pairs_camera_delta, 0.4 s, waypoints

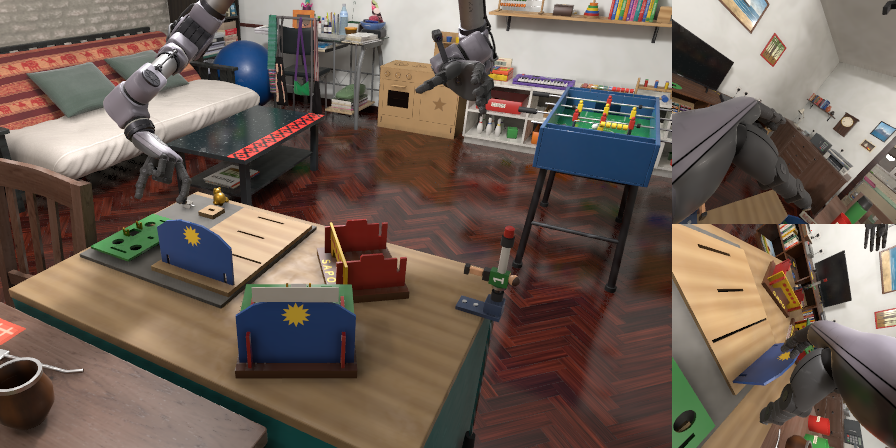R -389 -63 1179, -12 99 -5, 98 11 -14, 85, tips 15 -4 124, 25 97 126, 5 97 125, -11 40 66, -27 37 60. L 212 -257 1003, -60 51 -61, -75 -12 65, 96, tips 15 12 123, 26 -105 124, 5 -106 125, -16 -106 122, -40 -102 103. Base. Camera 1443, 2 -89 -46

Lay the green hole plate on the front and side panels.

R: position x=+0 y=+0 z=+0 rotation rx=+0.0 ry=+0.0 rz=+0.1 grip=-1 thumb thumb_x=+0 thumb_y=+0 thumb_z=+0 index index_x=+0 index_y=+0 index_z=+0 middle middle_x=+0 middle_y=+0 middle_z=+0 ring ring_x=+0 ring_y=+0 ring_z=+0 little little_x=+0 little_y=+0 little_z=+0 | L: position x=+0 y=+0 z=+0 rotation rx=+0.0 ry=+0.1 rz=+0.1 thumb thumb_x=+0 thumb_y=+0 thumb_z=+0 | base forward=+23 left=-72 turn_left=-6.2
